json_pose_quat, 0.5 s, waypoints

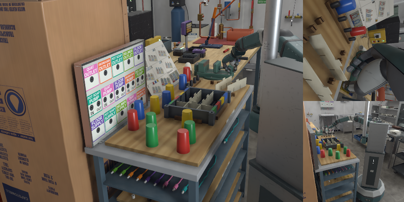R 287 789 151, 50 19 -84, -35 94 1, 20, tips 15 30 124, 24 64 125, 6 64 125. Base. Camera -888 -625 689, 38 85 -37, 90 -43 -5
{"arm": {"position": [0.287, 0.789, 0.151], "rotation": [0.276, -0.168, 0.945, 0.053], "gripper": 0.020, "thumb": [0.015, 0.030, 0.124], "index": [0.024, 0.064, 0.125], "middle": [0.006, 0.064, 0.125]}, "base": [0.000, 0.000, 0.000]}

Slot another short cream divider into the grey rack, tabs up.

{"arm": {"position": [0.326, 0.783, 0.114], "rotation": [0.276, -0.145, 0.949, 0.045], "thumb": [0.015, 0.029, 0.124]}}
